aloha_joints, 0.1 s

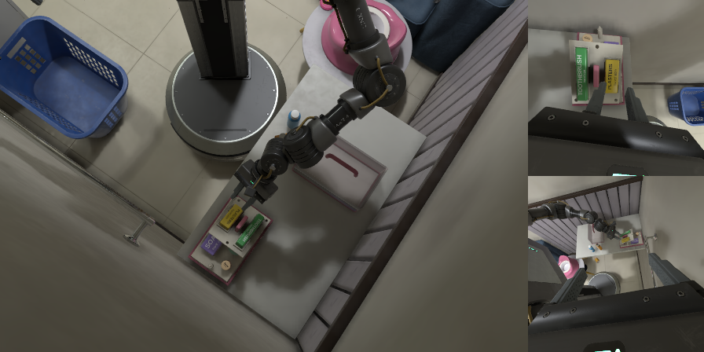R joints 24 125 13 135 -25 43 -56, 337 -271 706, 37 60 -71, 85 -52 0, 110. L joints 48 31 -78 90 -30 -28 -112, 573 91 144, 44 -47 -76, -73 -68 0, 35. Torso joints 923. Base. Camera 730 143 1445, -17 1 -99, 2 100 1
[0.841, 0.544, -1.356, 1.564, -0.530, -0.484, -1.958, 0.31, 0.421, 2.177, 0.229, 2.364, -0.443, 0.753, -0.982, 1.00, 0.923, 0.000, 0.000, 0.000]

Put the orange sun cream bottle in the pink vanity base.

[0.827, 0.685, -1.380, 1.703, -0.565, -0.404, -2.024, 0.31, 0.422, 2.177, 0.228, 2.365, -0.444, 0.753, -0.982, 1.00, 0.923, 0.000, 0.000, 0.000]
